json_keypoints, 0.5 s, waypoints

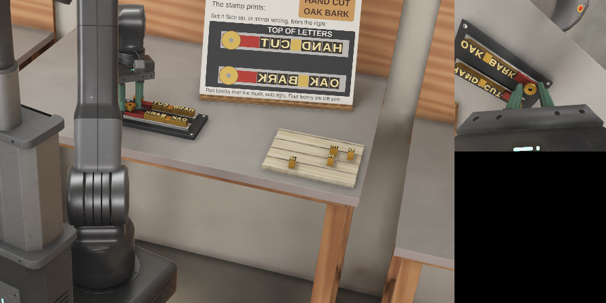R 485 219 899, 0 0 -100, -80 59 0, 31. Camera -920 -749 1800, 77 38 -52, 48 -88 7
{"arm": {"points": [484.9, 219.4, 1019.3, 505.6, 203.7, 899.4, 464.4, 234.2, 899.3]}}

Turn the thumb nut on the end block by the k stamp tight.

{"arm": {"points": [485.1, 220.0, 1019.8, 510.1, 213.3, 899.8, 460.3, 225.6, 899.7]}}
